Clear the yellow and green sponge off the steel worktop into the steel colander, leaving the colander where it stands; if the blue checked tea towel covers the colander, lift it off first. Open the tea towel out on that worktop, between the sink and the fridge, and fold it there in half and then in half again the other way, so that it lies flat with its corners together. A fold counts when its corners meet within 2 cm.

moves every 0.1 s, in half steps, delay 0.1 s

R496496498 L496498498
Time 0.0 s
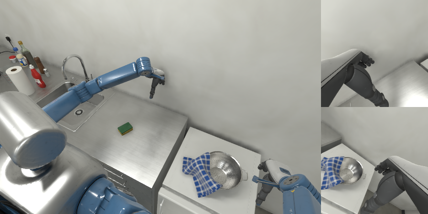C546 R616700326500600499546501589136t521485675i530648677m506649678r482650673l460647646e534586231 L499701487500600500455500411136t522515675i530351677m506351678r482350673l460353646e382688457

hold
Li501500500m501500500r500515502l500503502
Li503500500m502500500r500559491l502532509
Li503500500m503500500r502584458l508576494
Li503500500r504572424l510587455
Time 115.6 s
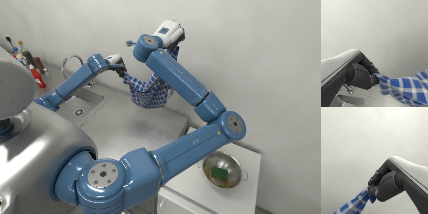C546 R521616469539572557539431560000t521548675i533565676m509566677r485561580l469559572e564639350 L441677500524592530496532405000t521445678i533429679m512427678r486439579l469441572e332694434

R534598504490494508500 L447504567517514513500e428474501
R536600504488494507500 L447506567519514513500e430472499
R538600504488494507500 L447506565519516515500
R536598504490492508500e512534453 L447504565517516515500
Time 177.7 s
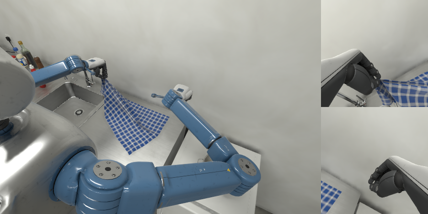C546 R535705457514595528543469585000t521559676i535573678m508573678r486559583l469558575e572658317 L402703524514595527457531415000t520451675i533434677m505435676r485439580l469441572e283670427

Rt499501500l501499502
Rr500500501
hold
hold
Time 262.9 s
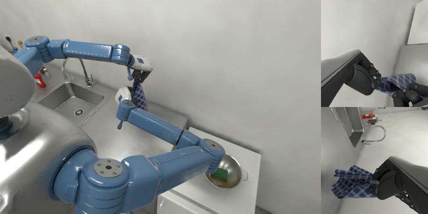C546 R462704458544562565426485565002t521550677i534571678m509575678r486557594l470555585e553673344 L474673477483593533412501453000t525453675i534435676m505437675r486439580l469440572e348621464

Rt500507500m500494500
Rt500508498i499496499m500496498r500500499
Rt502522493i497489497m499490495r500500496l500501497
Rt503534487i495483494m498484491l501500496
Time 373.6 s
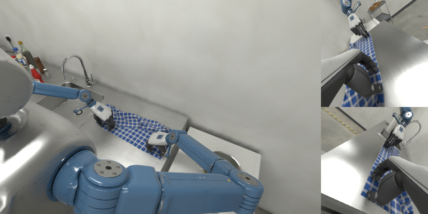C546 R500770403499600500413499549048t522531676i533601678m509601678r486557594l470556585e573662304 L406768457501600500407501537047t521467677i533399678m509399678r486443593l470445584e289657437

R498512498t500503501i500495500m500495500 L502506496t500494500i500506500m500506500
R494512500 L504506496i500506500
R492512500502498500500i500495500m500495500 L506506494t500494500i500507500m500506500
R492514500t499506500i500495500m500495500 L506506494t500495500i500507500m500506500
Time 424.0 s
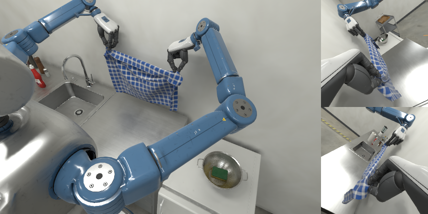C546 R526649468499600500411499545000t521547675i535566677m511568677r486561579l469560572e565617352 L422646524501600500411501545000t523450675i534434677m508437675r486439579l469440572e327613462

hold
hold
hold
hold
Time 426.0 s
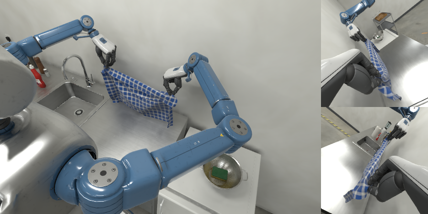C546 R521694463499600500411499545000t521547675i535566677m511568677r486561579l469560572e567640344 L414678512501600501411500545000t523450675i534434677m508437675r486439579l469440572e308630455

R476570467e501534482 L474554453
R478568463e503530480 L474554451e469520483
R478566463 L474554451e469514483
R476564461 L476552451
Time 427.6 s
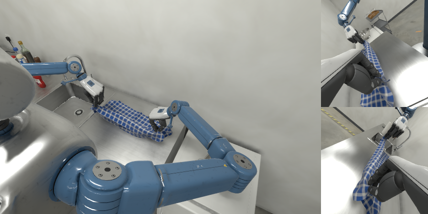C546 R500742429500600500411499545000t521547675i535566677m511568677r486561579l469560572e571660320 L394728472501600501411500545000t523450675i534434677m508437674r486439579l469440572e278641435

R506542504 L491530474
R513538519 L495520482
R515534523500502500500 L497514486
R517534523 L497512488
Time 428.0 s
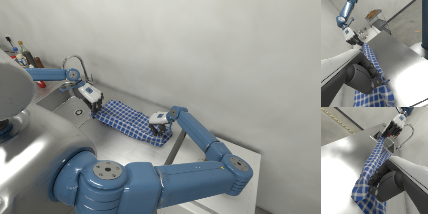C546 R500752429499600500411499545000t521547675i535566677m511568677r486561579l469560572e569664321 L392736466501600500411501545000t523450675i534434677m508437674r486439579l469440572e275643432

R517532523 L497510488
R515530523 L497512486
R517530525 L499512486
R517532525 L499512488
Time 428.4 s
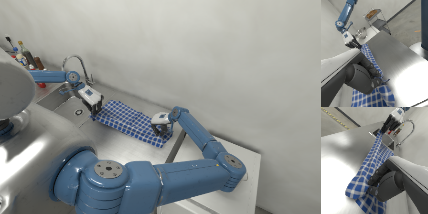C546 R504759434499600500411499545000t521547675i535566677m511568677r486561579l469560572e566668325 L391739464501600500411501545000t523450675i534434677m508437674r486439579l469440572e275643432

R517534523e479516529 L499512488
R515530521e481512527 L499512488
R513522517t503529490i494488495 L499512488
R506510508t502520494i497497498m497495496r500499502l501499502
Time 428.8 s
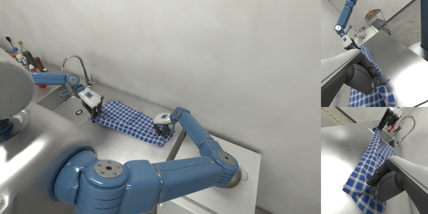C546 R507767441499600500411499545000t521547675i535566677m511568677r486561579l469560572e561672331 L391743462501600500411501545000t523450675i534434677m508437675r486439579l469440572e275644431

R502502500502500500500t501504499i500515502m499512500r500498505l501498505
Rt501492501i502524502m499524502r500497511l502496509
Rt501488501i501526500m499521500r500498507l501497509 L500498496
Rt500487502i499518500m499518501
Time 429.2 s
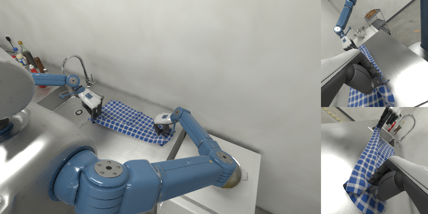C546 R508769441499600500411499545007t522550675i534578679m510579677r486558585l470557577e561672331 L391744461501600500411501545000t523450675i534434677m508437674r486439579l469440572e275645431

Rt500495501i499508499m499508500r500500503
Ri500502500m500504501l500500502
Rr500500503
Rr500500503
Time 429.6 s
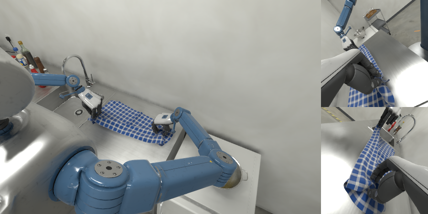C546 R508769441499600500411499545037t522538677i533595678m509596678r486557591l470555583e561672331 L391744461501600500411501545000t523450675i534434677m508437674r486439579l469440572e275645431

Rm500499500
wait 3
R500494498t500499500i500501500m500502500
R500482498t500495500i500505500m500505500
R502472496
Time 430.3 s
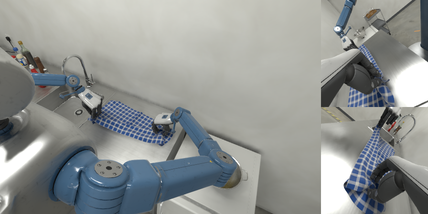C546 R508768441499600500411499545037t522537677i534596678m509596678r486557594l469555584e562672331 L391744461501600500411501545000t523450675i534434677m508437674r486439579l469440572e275645431

R502478496
hold
hold
R500498498
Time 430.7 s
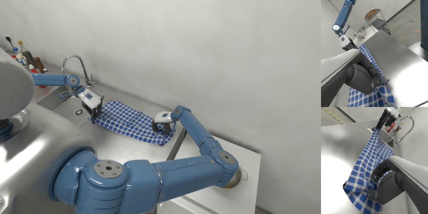C546 R508765441499600500411499545046t522533677i534600678m509600678r486557594l469555584e562671330 L391744461501600500411501545000t523450675i534434677m508437674r486439579l469440572e275645431

R500494498
R500478496
R500460494
R499452488
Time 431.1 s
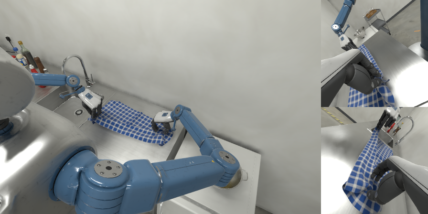C546 R508762441499600501411499545046t522533677i534600678m509600678r486557594l469555584e563670330 L391744461501600500411501545000t523450675i534434677m508437674r486439579l469440572e275645431

R497454478e516476491
R492460462
R488466449
R485472441
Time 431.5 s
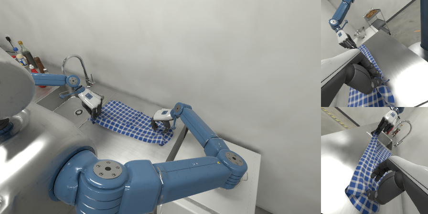C546 R507753436500600501411499545046t522533677i534600678m509600678r486557594l469555584e567665326 L391744461501600500411501545000t523450675i534434677m508437674r486439579l469440572e275645431

R485474441
R488482451
R492488466
R495494482
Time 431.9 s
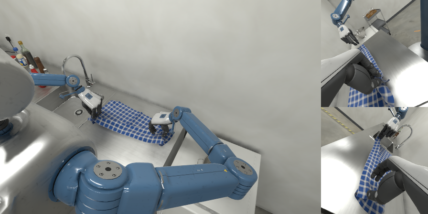C546 R504748425500600501411499546046t522533677i534600678m509600678r486557594l469555584e571662316 L391744461501600500411501545000t523450675i534434677m508437674r486439579l469440572e275645431

hold
R500498498
hold
hold
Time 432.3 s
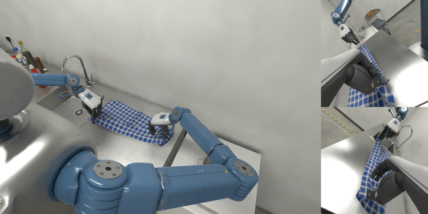C546 R503748424499600500411499545046t522533677i534600678m509600678r486557594l469555584e572662315 L391744462501600500411501545000t523450675i534434677m508437674r486439579l469440572e275645431

hold
R486508499500498500500
R470518503500496500500
R456526506500492500500e484516537
R450528508500492500500
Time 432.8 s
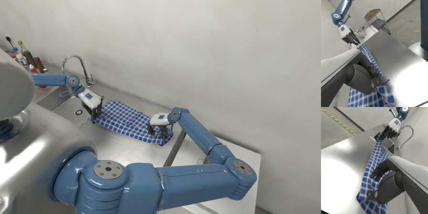C546 R500750424499600500410499544046t522533677i534600678m509600678r486557594l469555584e570663317 L391744461501600500411501545000t523450675i534434677m508437674r486439579l469440572e275645431

R446530507500492500500
R444530507502492500500
R446530507502492500500
R448530504500492500500
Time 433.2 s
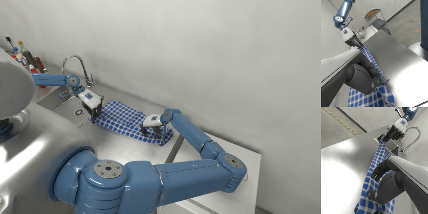C546 R489757427499600500408499538046t522533677i534600678m509600678r486557594l469555584e566668324 L391744462501600500411501545000t523450675i534434677m508437674r486439579l469440572e275645431

R450530504502492500500
R456528504502494500500
R472526501
R488522501502498500500e487510517
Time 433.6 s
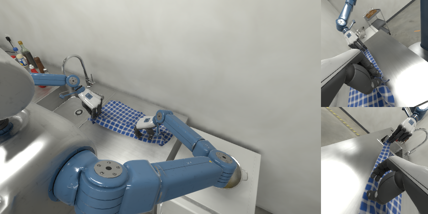C546 R478764428499600500406499533046t522533677i534600678m509600678r486557594l469555584e561673331 L391744461501600500411501545000t523450675i534434677m508437674r486439579l469440572e275645431

R498522498
R500522498
R502522496
R502520498
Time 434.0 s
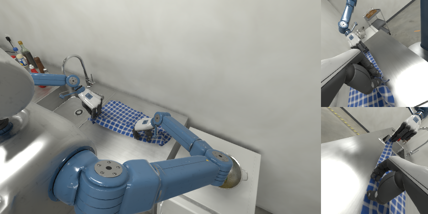C546 R477769429499600500405499532046t522533677i534600678m509600678r486557594l469555584e559675332 L391744461501600500411501545000t523450675i534434677m508437674r486439579l469440572e275645431

R502514496
Rt499504500i500498500m500499501
R500512498t499506500i500495500m500496501
R496512498i500495500 L502498500
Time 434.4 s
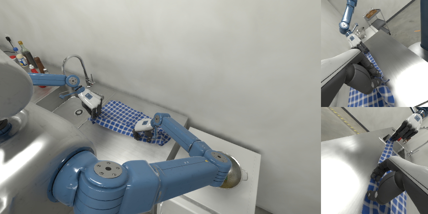C546 R477770429500600501405500532046t522532677i534600678m509599677r486557594l469555584e558676333 L391744461501600500411501545000t523450675i534434677m508437674r486439579l469440572e275645431

R496514498t500506500i500494500m500496501
R496514496t500505500i500495500m500496501
R494514496t501501500i500495500m500496501
R494514496i500494500m500496501
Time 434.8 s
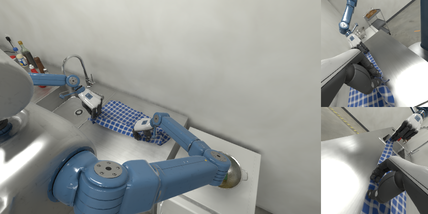C546 R476770430500600501405500532035t521537677i534593678m509593678r486557594l469555584e558676333 L391744461501600500411501545000t523450675i534434677m508437674r486439579l469440572e275645431

R494514496i500495500m500496501
R494514496i500494500m500496501
R494514496i500494500m500496501
R494514496i500494500m500496501
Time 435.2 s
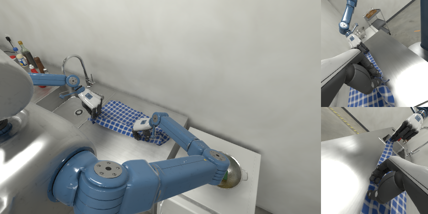C546 R474770430500600501405500532031t520534677i534586678m509587677r486557594l469555584e557676334 L391744461501600500411501545000t523450675i534434677m508437674r486439579l469440572e275645431

R494514496i500494500m500496501
R494514496i500494500m500496501
R496514496i500494500m500496501
R496514496i500494500m500496501
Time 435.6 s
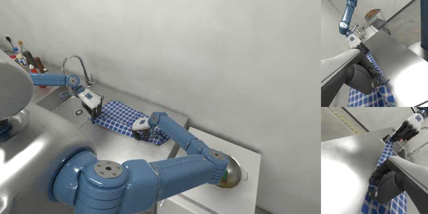C546 R472770431500600501405500532023t520534677i534578678m509580677r486557594l469555584e556677335 L391744461501600500411501545000t523450675i534434677m508437674r486439579l469440572e275645431

R496514496i500494500m500496501
R494514496i500495500m500496501
R494512496m500496501
R494512496m500496501
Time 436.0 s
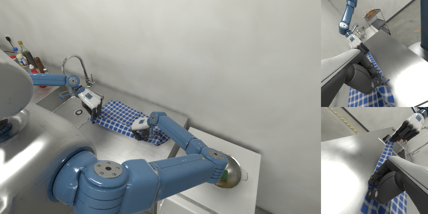C546 R471770431500600501405500532017t521534677i534571678m508573677r486557594l469555584e556677336 L391744461501600500411501545000t523450675i534434677m508437674r486439579l469440572e275645431

Rt501513498i499497499m500499499r500500499
Rt502526494i497491496m500495496r500500496l501501497
Rt504537489i495486494m499490493l501501496
R500510494t504532489i496487494m499488494r500500496
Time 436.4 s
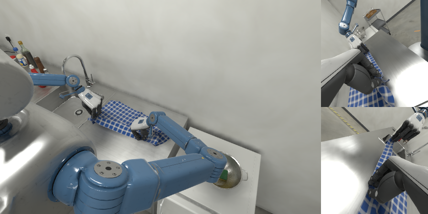C546 R470771431501600501405500532003t521543676i533566677m508569676r486557593l470556584e555677337 L391744461501600500411501545000t523450675i534434677m508437674r486439579l469440572e275645431

Rr500500496l501501496
Rt504529490r500500496
Rt504530490m498488494r500500496l501501497
Ri495489495m498487494r499501496l500501497
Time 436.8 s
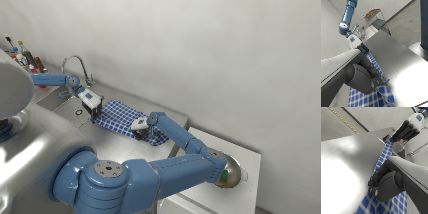C546 R470771432500600501405500532000t521547675i533565676m509568675r486557587l470557578e555678337 L391744461501600500411501545000t523450675i534434677m508437674r486439579l469440572e275645431

R500510492498500502500t503531489r499501496l500501497
Rr499501496l500501497
Rm497487494r500501497l500501497
Rt503532489
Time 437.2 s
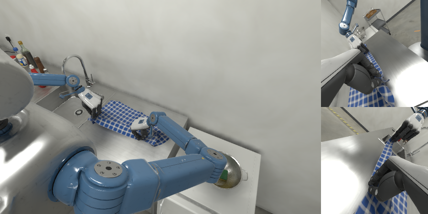C546 R470771432500600501405499532000t522547675i532566677m511568676r486558583l470558575e555678337 L391744461501600500411501545000t523450675i534434677m508437674r486439579l469440572e275645431

Ri497487494r500502498l500501498
Rm496487493
R500510492r499502499
R500498492 L498494494
R500482492 L494490490
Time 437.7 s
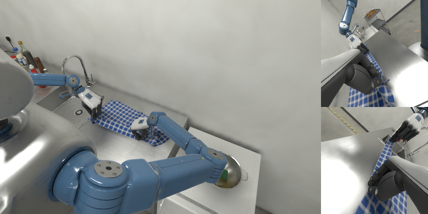C546 R470770432499600501405499532000t522548676i534566677m511568676r486560580l469560572e555678336 L391744461501600500411501545000t523450675i534434677m508437674r486439579l469440572e275645431

R500466494e508482506 L489488486
R500452496t502532488i495488495 L487486483
R498448490 L485486483
R495446486500502500500 L487488485
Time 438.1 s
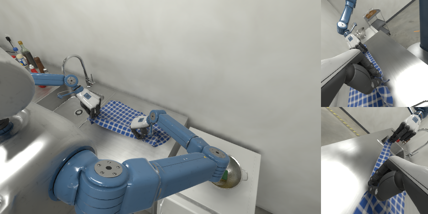C546 R470764431499600500405499532000t523548676i533566677m511568677r485561580l469560572e558674336 L389742459501600500411501545000t523450675i534434677m508437674r486439579l469440572e272643429

R487444477500504500500 L489488484
R483440469500508500500t503533488 L489488486
R478442461500508500500 L489486484
R474444455498508502500 L489486484
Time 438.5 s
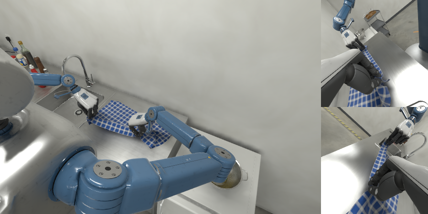C546 R468753427500600501407499536000t522548676i532565677m511568677r485561580l469560572e561670333 L386740457501600501411501545000t523450675i534434677m508437674r486439579l469440572e269641427

R471452447498508502500e515482485 L487488485
R469456445500506500500 L487488485
R469462443500506500500 L489488484
R469464443498506500500 L489488486498500500500
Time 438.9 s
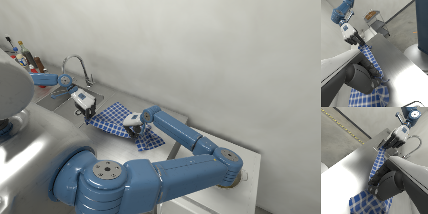C546 R462742417499600501409499541000t522548676i532566677m511568677r485561580l469560572e565666329 L383737454501600501411501545000t523450675i534434677m508437674r486439579l469440572e266638424

R476472451498506500500 L489488486
R482478463 L491490486
R491488478 L496492490
R498496490 L498496496
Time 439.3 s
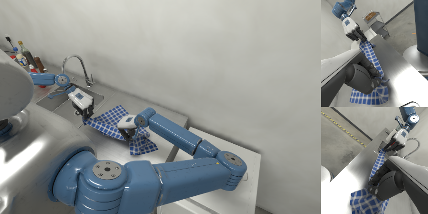C546 R456735407500600501411499545000t522548676i532566677m511568677r485561580l469560572e567665325 L381735451501600500411501545000t523450675i534434677m508437674r486439579l469440572e264636422

hold
hold
hold
hold
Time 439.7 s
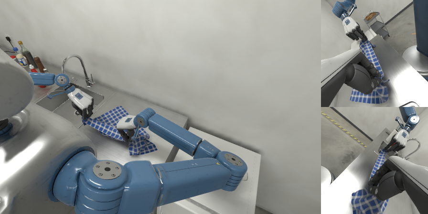C546 R456735406499600500411499545000t522548676i532566677m511568677r485561580l469560572e567665325 L380735451501600500411501545000t523450675i534434677m508437674r486439579l469440572e264636422

hold
R500498496500502500500
hold
hold
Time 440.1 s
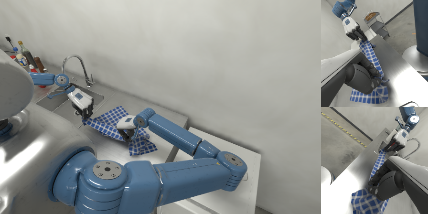C546 R456735406499600500411499546000t522548676i532566677m511568677r485561580l469560572e567666325 L380735451501600500411501545000t523450675i534434677m508437674r486439579l469440572e264636422

hold
R506480504 L506480504
R515460511 L513460511e509492512
R523438523 L519436521e513486517
R529422531 L523420529
